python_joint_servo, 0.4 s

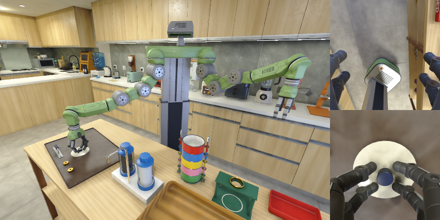R joints 66 42 23 23 146 106 -55, 317 -732 29, 0 0 -100, -71 70 0, 22, tips 18 -19 146, 18 19 146, -18 19 147, -18 -19 147. L joints 24 52 61 3 114 155 -144, 598 425 335, 0 0 -100, 60 -80 0, 115, tips 19 66 147, 18 -65 147, -18 -65 147, -18 65 147. Torso joints 708. Base. Camera 1241 -318 642, -92 15 -37, 16 99 1
right.servo_j([1.157, 0.734, 0.400, 0.394, 2.556, 1.850, -0.968])
right.gripper.move(0.022)
right.move_thumb(0.018, -0.019, 0.146)
right.move_index(0.018, 0.019, 0.146)
right.move_middle(-0.018, 0.019, 0.147)
right.move_ring(-0.018, -0.019, 0.147)
left.servo_j([0.419, 0.902, 1.065, 0.052, 1.986, 2.711, -2.509])
left.gripper.move(0.115)
left.move_thumb(0.019, 0.066, 0.147)
left.move_index(0.018, -0.065, 0.147)
left.move_middle(-0.018, -0.065, 0.147)
left.move_ring(-0.018, 0.065, 0.147)
torso.move(0.708)
base.move(0.000, 0.000, 0.000)

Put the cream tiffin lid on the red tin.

right.servo_j([1.154, 0.721, 0.414, 0.400, 2.552, 1.860, -0.970])
right.gripper.move(0.021)
right.move_thumb(0.019, -0.018, 0.147)
right.move_middle(-0.018, 0.017, 0.147)
right.move_ring(-0.018, -0.017, 0.147)
left.move_ring(-0.018, 0.065, 0.146)
